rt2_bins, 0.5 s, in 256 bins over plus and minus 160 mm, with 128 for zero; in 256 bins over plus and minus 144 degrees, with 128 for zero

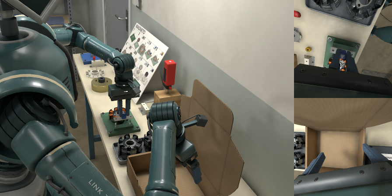R 417 -178 149, 36 10 -93, 26 -97 0, 110. L 359 225 90, -1 0 -100, -100 -3 1, 17. Base. Camera 95 -741 720, 30 82 -49, 94 -33 3

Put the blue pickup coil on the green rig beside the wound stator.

0 128 128 128 128 128 128 0 127 127 124 129 128 127 234 128 128 128
